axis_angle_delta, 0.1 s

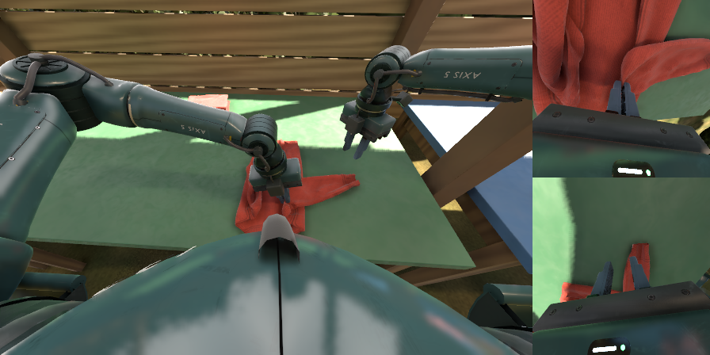R 488 -221 90, -3 -5 -100, -86 -51 5, 31. L 358 -33 30, -1 -29 -96, 0 -96 29, 4. Base. Head 3 52. Camera 105 4 435, 62 3 -78, 5 -100 0

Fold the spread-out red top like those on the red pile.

right position: -1.0 -0.6 -0.4; rotation: 0.19 -0.11 -0.98 4.1
left gripper: 0.1
base: 0.0 0.0 0.0
